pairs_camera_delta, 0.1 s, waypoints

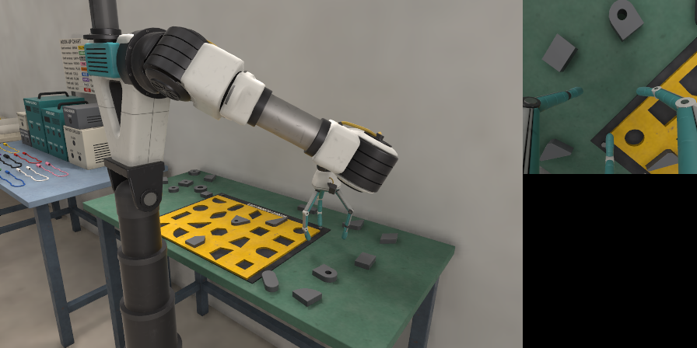R 194 179 1131, 1 95 30, -89 -13 44, 109, tips 0 -61 199, 53 31 199, -53 30 199. Base. Camera 572, 0 -95 -31

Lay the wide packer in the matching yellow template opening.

position x=+84 y=+36 z=-69 rotation rx=-0.3 ry=+6.4 rz=+1.5 thumb thumb_x=+0 thumb_y=+0 thumb_z=+0 index index_x=-1 index_y=+0 index_z=+0 middle middle_x=+0 middle_y=+0 middle_z=+0 | base forward=+0 left=+0 turn_left=+0.0
